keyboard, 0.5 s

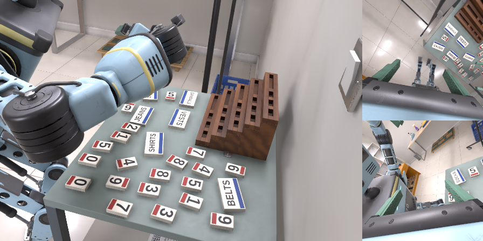R -92 332 822, -40 35 84, 80 58 14, 110. L -115 210 1113, 0 100 0, 21 0 -98, 110. Base. Camera 594, 5 58 82, 100 -8 0

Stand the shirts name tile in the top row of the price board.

R> d34 f31 w12 i1 e27 j39
